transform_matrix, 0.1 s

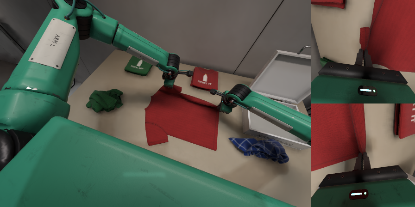R 631 -200 846, 32 1 -95, 95 0 32, 4. L 638 114 917, 32 0 -95, -95 -1 -32, 5. Base. Head 20 55. Camera 124 24 1460, 53 20 -82, 34 -94 0
right matrix: -0.004 0.948 0.317 0.631 1.000 0.003 0.005 -0.200 0.004 0.317 -0.948 0.846; gripper: 0.004
left matrix: 0.005 -0.948 0.317 0.638 -1.000 -0.005 0.000 0.114 0.001 -0.317 -0.948 0.917; gripper: 0.005
base: 0.000 0.000 0.000
head: 0.349 0.961

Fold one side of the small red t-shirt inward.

right matrix: -0.004 0.933 0.360 0.623 1.000 0.003 0.004 -0.200 0.003 0.360 -0.933 0.846; gripper: 0.001
left matrix: 0.006 -0.933 0.359 0.609 -1.000 -0.006 0.000 0.114 0.002 -0.359 -0.933 0.917; gripper: 0.007
